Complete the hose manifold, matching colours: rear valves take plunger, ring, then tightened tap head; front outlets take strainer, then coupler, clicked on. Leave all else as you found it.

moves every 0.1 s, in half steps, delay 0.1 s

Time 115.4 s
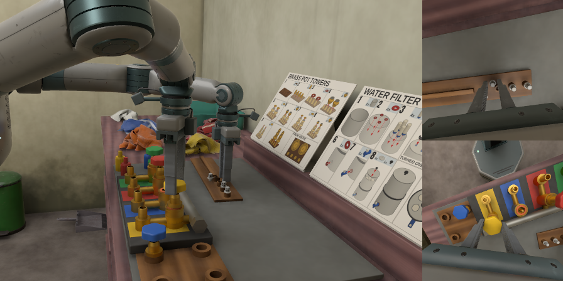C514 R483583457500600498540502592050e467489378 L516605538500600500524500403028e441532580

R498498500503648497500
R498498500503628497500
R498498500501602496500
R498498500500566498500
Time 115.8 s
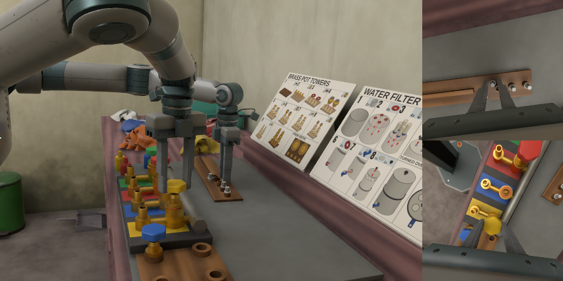C514 R483583457499600499591501542050e466486379 L516605538500600500524500403028e441532580

hold
hold
hold
hold
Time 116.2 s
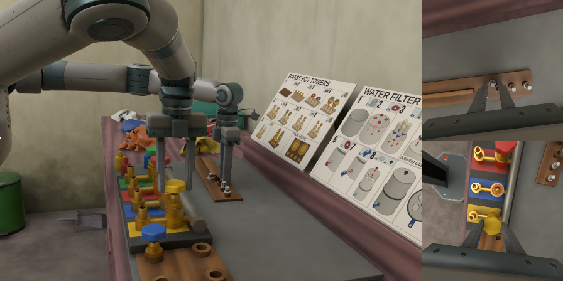C514 R483583457499600500596501528050e465486379 L516605538500600500524500403028e441532580

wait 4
L496498499
hold
hold
hold
L498498500500500500481
hold
hold
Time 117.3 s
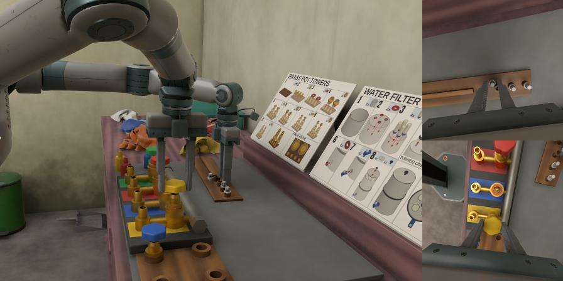C514 R483583457499600500596501528050e465486379 L516605538500600500524500403013e441532580

hold
R498496500500480498514 L496488501
R498496500500446498500 L496470501500500500495
R498498500500408498500e506516499 L486450499502500500504e499470504
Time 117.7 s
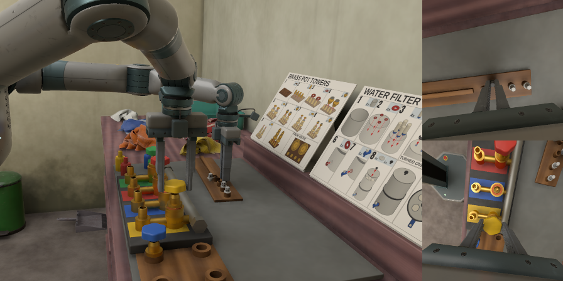C514 R483583456499600500595501532064e465486378 L516605538500600500524500403013e441532580

R498498502500378498500 L470434495e494462517
R498498502500362498500e504512499 L444428492e484456535
R498498502500354500500e509526496 L419424488
R498498502500350500500 L399422486
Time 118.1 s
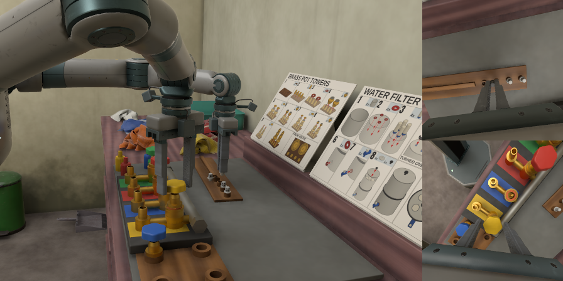C514 R483583456500600500556500583064e466488378 L511595537501600501524501403013e438525585

R498498502500348500500 L387422483
R498498502500348500500e508528493 L383424482
R498498502500348498500 L379426481
R498498502500348498500 L379432481e467464546
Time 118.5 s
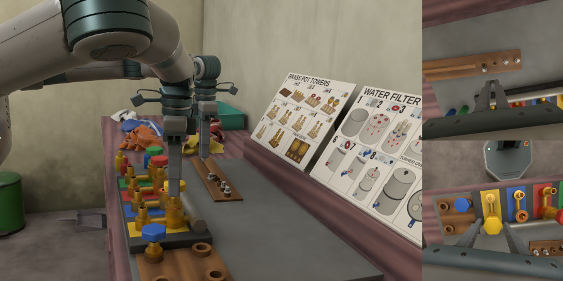C514 R483583456500600500476500597064e467493376 L494583534501600501524501403013e433518595

R498498502500348500500 L379436483e469460540
R498498502500348500500 L379444481
R498498500500348500500e506522499 L379454481
R498498500500350500500 L381466482
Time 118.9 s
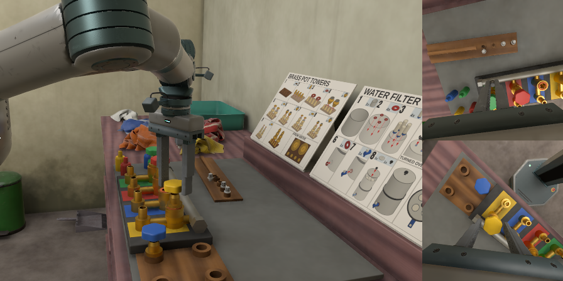C514 R483582457500600500412500548064e468497375 L476573530501600501524500403013e427512601

R498498502500350500500e506520499 L381480482
R498498502500348500500 L381496482
R498498502500348500500e505518497 L383514482
R498500502500348500500 L397534483
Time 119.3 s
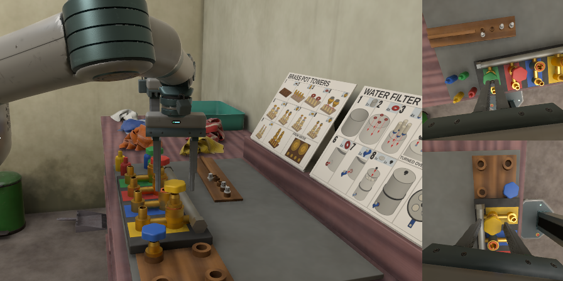C514 R483582457500600500406500467064e468500374 L457570527501600501524501403013e424510605

R498498500500348500500e504514501 L417554488
R498498500500348500500 L441566491
R498498500500348500500 L464570494
R498498502500348500500e506516501 L482564498e501540504
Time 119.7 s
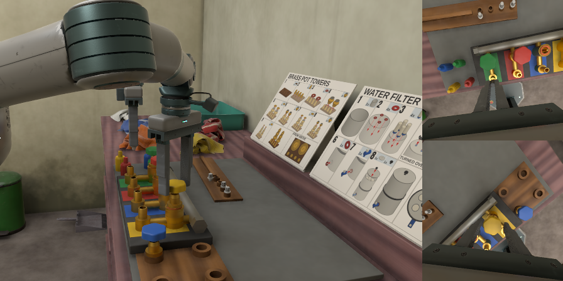C514 R483582457500600500461500408064e469503374 L445578525500600501524501403013e424515606

R498498502500348500500 L492550498
R498498502500348500500e505512503 L496532499
R498498500500350500500
R498498500500354500500
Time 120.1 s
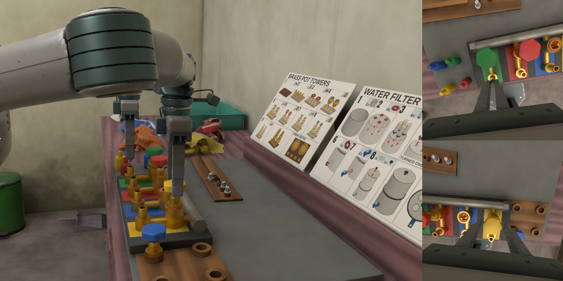C514 R483582457499600500542500409064e469505373 L444586525500600501524501403013e424519606

R498498500500364500500e504510501
R498498502500392500500
R498498502500432498500
hold
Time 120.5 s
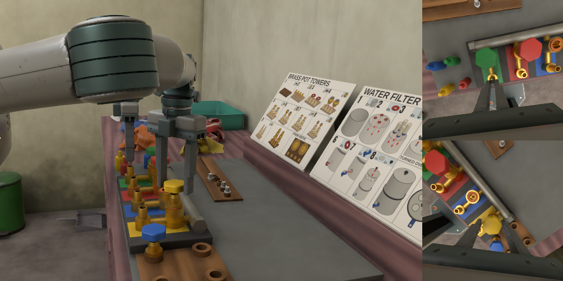C514 R483582457499600500591501458064e470506373 L444587524500600501524501403013e424519606

hold
hold
hold
hold
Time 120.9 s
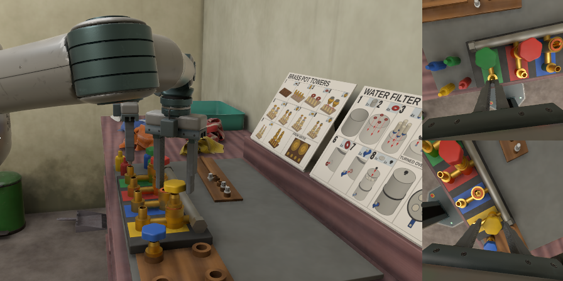C514 R483583457500600500594500466064e470506373 L444587524500600501524501403013e424519606

R498498500500500500460
R498498500500500500460
R498498500500500500460
R498498500500500500490
R498498500500512500490
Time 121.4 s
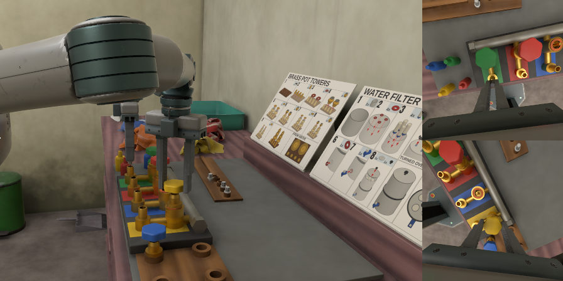C514 R483583457500600500594500466050e470506373 L444587524500600501524501403013e424519606

R498498500500534500490
R498498500500568500500
R498498500500604500500e501492506
R498500502500628500500
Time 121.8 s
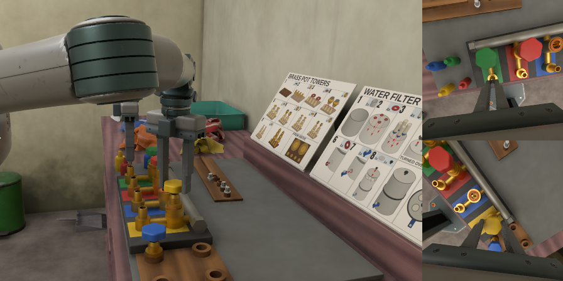C514 R483583457500600500580500440050e470506373 L444587524500600501524501403013e424519606

R498500502500642502500
R498500500500648502500e499486504
R498500500500650502500
R498500500500650500500
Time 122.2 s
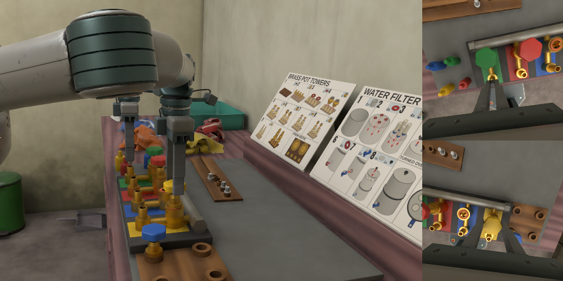C514 R483583457500600500513500401050e469504374 L444587524500600501524501403013e424519606

R498500500500650500500e499488504
R498500500500650500500
R498500500500652500500e499482506
R498502500500652500500
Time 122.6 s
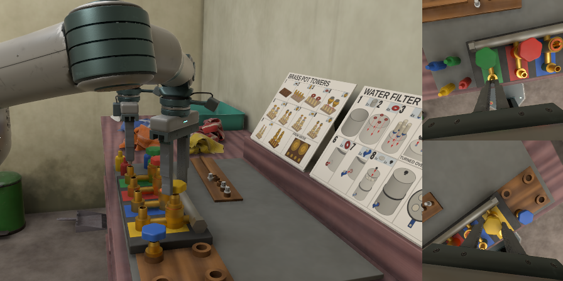C514 R483583457500600500437500422050e469501374 L444587524500600501524501403013e424519606

R498502500500654500500e498482508
R498502500500660500490
R498502500500660500490
R498502500500660500490e499482506
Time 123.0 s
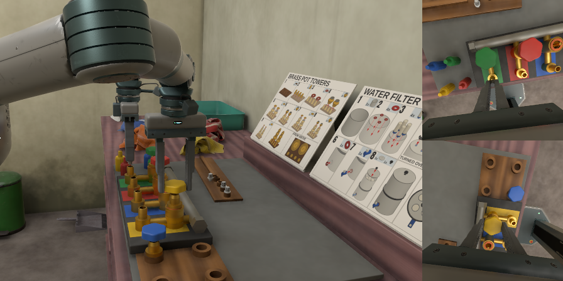C514 R483583457500600500400500491051e468499374 L444587524500600501524501403013e424519606

R498502502502662500500
R498500502500660500500e498478508
R498500500500662500500
R500500502500662500500e499478512
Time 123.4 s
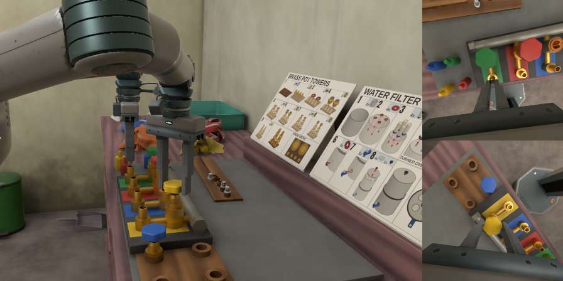C514 R483583457500600500426500567051e468496375 L444587524500600501524501403013e424519606

R498500500500660500500
R500500502498662498500
R498500500498662500500e499478514
R498500500498660500500
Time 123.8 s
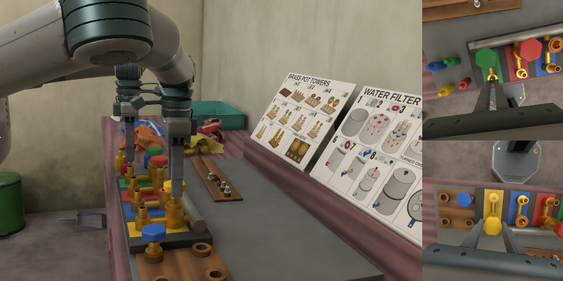C514 R483583457500600500499500600052e467493376 L444587524500600501524501403013e424519606

R498500500500662500500e497476514
R498500500500650500500
R498500500500626500500
R498500500500594500500
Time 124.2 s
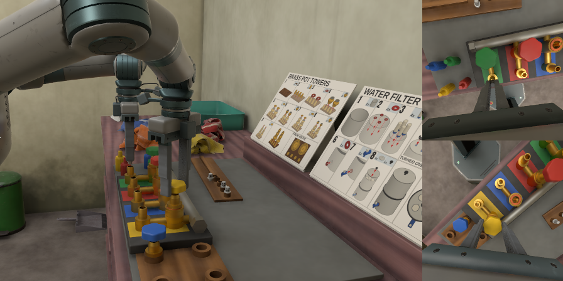C514 R483584457500600500569500572051e466489377 L444587524500600501524501403013e424519606

R498500500498558500500
hold
R498500502500518500500
hold
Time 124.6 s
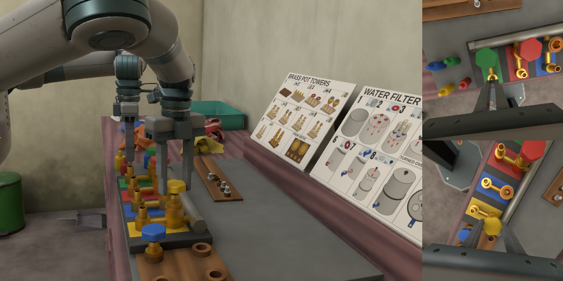C514 R483584456500600500583500556050e466489378 L444587524500600501524501403013e424519606

hold
hold
R498500500500508500514
hold
R498500500500508500500
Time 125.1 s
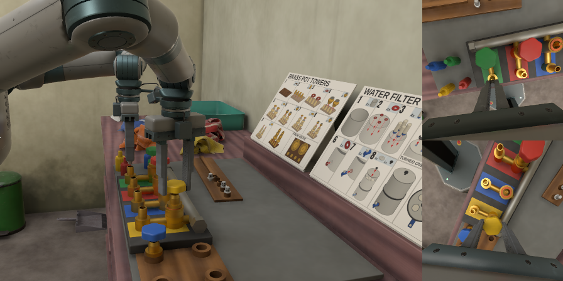C514 R483584456500600500584500555064e466489378 L444587524500600501524501403013e424519606

hold
R498488502
R498472502
R499454504e491476504
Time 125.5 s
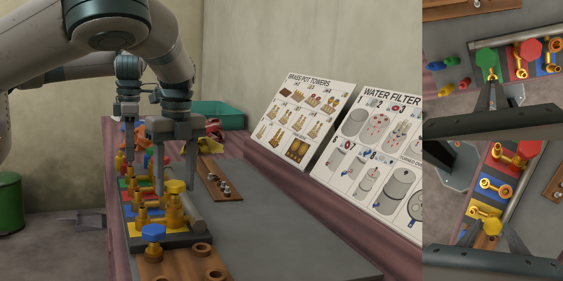C514 R483583456500600500585500552064e466488378 L444587524500600501524501403013e424519606

R502444511
R512446529
R523458554
R534474577
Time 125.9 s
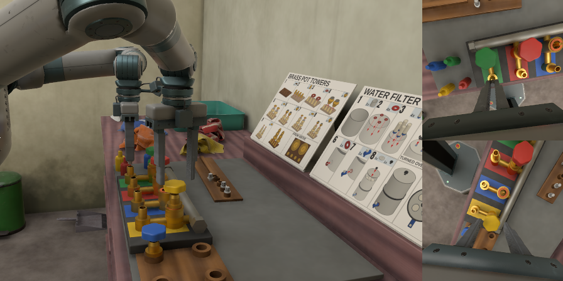C514 R484575459500600500585500552064e465484381 L444587524500600501524501403013e424519606

R544492596
R550504607500500500464
R551516612
R551526614
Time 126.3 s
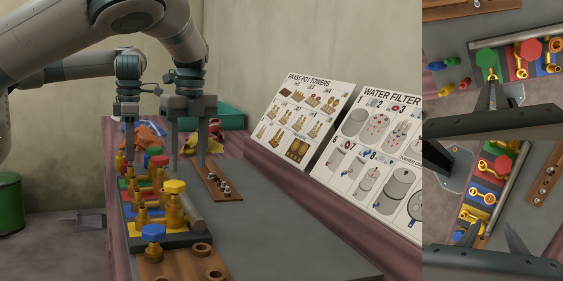C514 R492574474499600499585501552046e472484397 L444587525500600501524501403013e424519606

R551534614
R551540614e532534624
R553542614
R553546614
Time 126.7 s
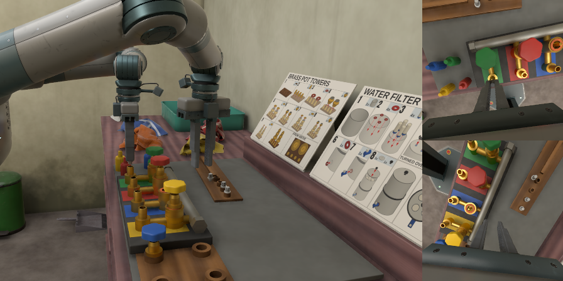C514 R500580492499600499585501552028e477488417 L444587525500600501524501403013e424519606

R553548612
R551550612
R552550608
R544548596
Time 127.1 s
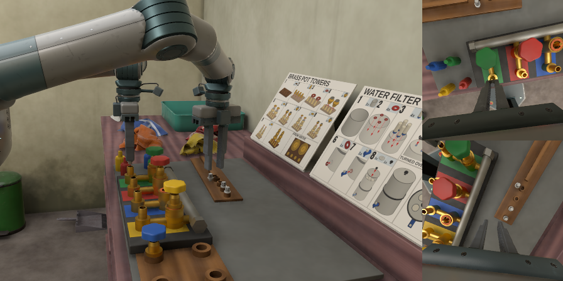C514 R508587510499600499585502552028e479497437 L444587525500600501524501403013e424519606

R536544578
R525538553
R514530528
R506518510
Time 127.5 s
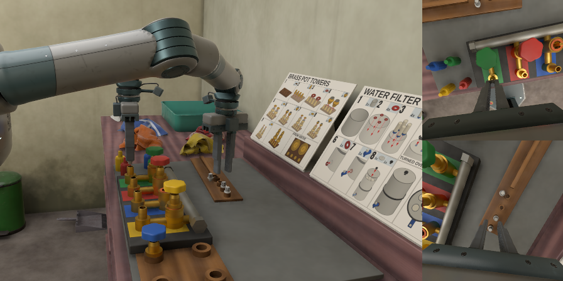C514 R514595523499600499585501552028e479505449 L444587525500600500524500403013e424519606

R502510500
hold
hold
R498498500
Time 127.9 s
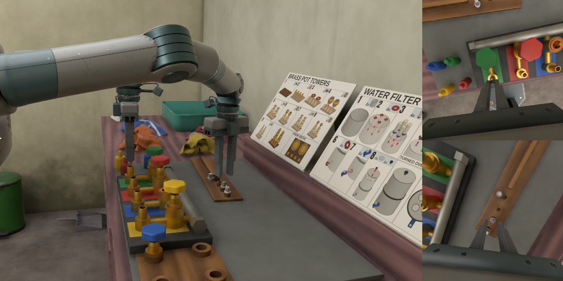C514 R514597523500600500585501552028e479506449 L444587525500600500524500403013e424519606

hold
hold
hold
R498498498
R499498496
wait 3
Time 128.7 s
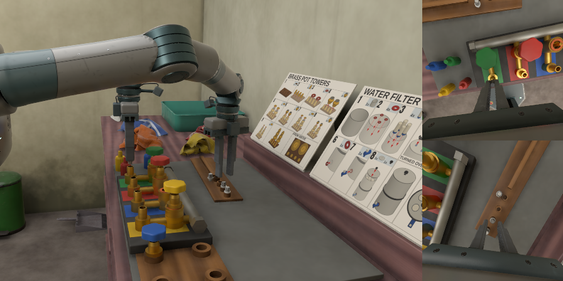C514 R514597523500600500585500552028e479506449 L444587525500600500524500403013e424519606

hold
R497504497 L498500500
R497514497 L498502500
R497528497 L498510498
R498540500 L498516498
